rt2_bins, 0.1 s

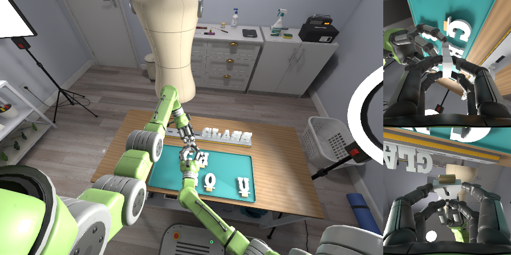R 509 70 130, 99 9 -14, -11 98 -17, 54, tips 18 -34 147, 18 36 148, -18 10 142, -18 -10 142. L 548 80 157, -38 -43 -82, 89 6 -45, 9, tips 18 11 145, 18 -14 145, -18 -14 145, -18 11 145. Base. Camera 108 11 838, 60 8 -79, 14 -99 0

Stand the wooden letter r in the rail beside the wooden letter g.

0 128 127 128 128 130 127 134 128 125 128 128 131 127 128 134 129 128 122 129 130 128 128 128 127 128 255 128 128 128 128 128 128 128 128 128 128 128 128 128 128 128
